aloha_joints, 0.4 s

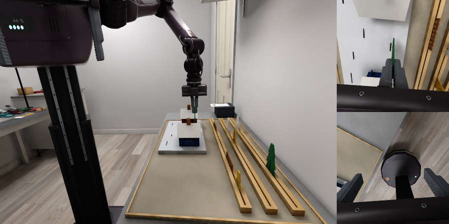R joints 145 -10 -133 96 -29 48 -158, 438 69 378, 0 0 -100, 0 -100 0, 110. L joints 57 124 -107 117 -42 -2 45, 126 535 139, 0 0 -100, 55 83 0, 2. Torso joints 838. Base. Camera 739 104 349, -87 41 -27, 45 89 -7
[0.993, 2.169, -1.869, 2.041, -0.729, -0.038, 0.788, 0.02, 2.523, -0.178, -2.328, 1.674, -0.505, 0.842, -2.757, 1.00, 0.838, 0.000, 0.000, 0.000]

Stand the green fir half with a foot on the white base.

[0.991, 2.168, -1.882, 2.046, -0.716, -0.046, 0.787, 0.00, 2.524, -0.177, -2.328, 1.675, -0.505, 0.842, -2.757, 1.00, 0.838, 0.000, 0.000, 0.000]
